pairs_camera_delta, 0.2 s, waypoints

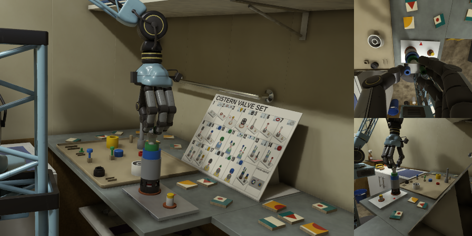R -73 19 1088, -1 99 11, 53 10 -84, 50, tips 0 -32 176, 30 21 176, 0 41 179, -30 21 176. Base. Camera 447, 6 -98 -19

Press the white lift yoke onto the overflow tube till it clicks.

position x=+0 y=+5 z=+1 grip=-15 thumb thumb_x=+0 thumb_y=+14 thumb_z=-4 index index_x=+0 index_y=+0 index_z=+0 middle middle_x=+0 middle_y=-25 middle_z=-6 ring ring_x=+0 ring_y=-1 ring_z=+0 | base forward=+0 left=+0 turn_left=+0.0
